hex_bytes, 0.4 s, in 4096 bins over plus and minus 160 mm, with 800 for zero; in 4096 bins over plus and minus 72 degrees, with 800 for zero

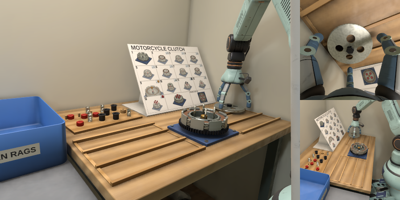R 355 225 904, 0 100 0, -97 0 24, 140, tips 0 -78 147, 68 39 146, -67 39 147. Base. Camera 258, 1 24 97, 100 -4 0

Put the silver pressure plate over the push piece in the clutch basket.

7FF7FE89E80080080002D800800800800800800800800800800800800
